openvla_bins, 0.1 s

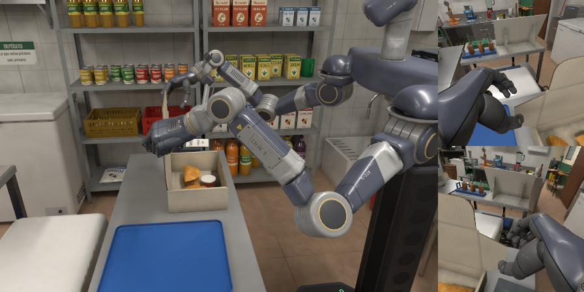R -164 -156 1202, -17 97 -16, -97 -19 -12, 42, tips 15 17 125, 21 75 126, 4 73 125, -12 73 122, -27 75 109. L -139 3 843, -21 52 83, 98 6 21, 39, tips 15 -18 124, 24 -72 125, 6 -73 125, -10 -40 66, -22 -39 60. Base. Camera 1496, 0 -91 -41

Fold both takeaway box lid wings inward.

124 135 123 125 129 124 87 128 129 128 128 127 128 128 127 128 128 127 128 128 127 128 127 134 134 129 128 128 83 128 127 128 128 129 128 128 129 128 128 128 128 128 128 128 128 128 128
